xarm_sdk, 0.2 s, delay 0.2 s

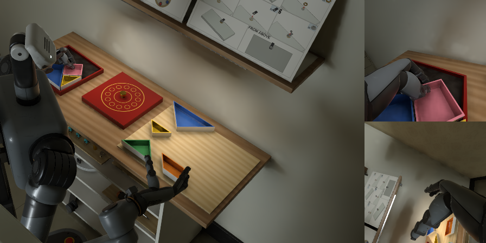R 354 -316 406, 53 84 13, 82 -48 -31, 96, tips 17 -13 122, 29 106 123, 6 107 125, -18 107 121. L 353 668 36, 52 -18 -83, -37 -93 -3, 0, tips 17 -38 122, 24 -52 125, 6 -52 124, -14 -43 56. Base. Camera -78 -1035 1399, 39 61 -69, 89 -44 12
right.set_servo_cartesian([354.5, -316.5, 406.5, -67.3, -70.5, -54.0])
right.set_gripper_position(850)
right.move_thumb(16.8, -12.7, 121.9)
right.move_index(29.1, 106.0, 123.5)
right.move_middle(5.6, 107.0, 124.6)
right.move_ring(-18.0, 106.8, 121.1)
left.set_servo_cartesian([353.2, 668.1, 36.4, -178.0, -33.4, -22.8])
left.set_gripper_position(0)
left.move_thumb(16.6, -38.4, 122.5)
left.move_index(23.9, -51.7, 124.6)
left.move_middle(5.6, -51.5, 123.9)
left.move_ring(-13.6, -43.1, 56.3)
base.move(0.0, 0.0, 0.0)

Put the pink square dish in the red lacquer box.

right.set_servo_cartesian([354.4, -316.8, 406.4, -67.2, -70.5, -54.1])
left.set_servo_cartesian([352.2, 667.5, 31.7, -178.1, -33.4, -22.7])
left.move_thumb(22.1, -66.7, 107.6)
left.move_index(22.4, -34.8, 116.5)
left.move_middle(5.6, -38.1, 115.9)
left.move_ring(-13.5, -43.1, 56.2)
